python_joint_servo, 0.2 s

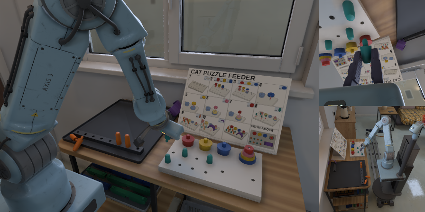R joints 88 31 52 141 7 -7 -35, 393 -227 134, 56 0 -83, 20 97 13, 19. Torso joints 494. Base. Camera -156 -474 532, 81 39 -44, 42 -91 -3
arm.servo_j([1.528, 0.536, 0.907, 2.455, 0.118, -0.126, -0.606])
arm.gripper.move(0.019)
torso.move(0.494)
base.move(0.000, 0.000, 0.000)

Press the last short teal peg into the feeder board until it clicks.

arm.servo_j([1.707, 0.705, 0.965, 2.404, -0.064, -0.144, -0.729])
arm.gripper.move(0.000)
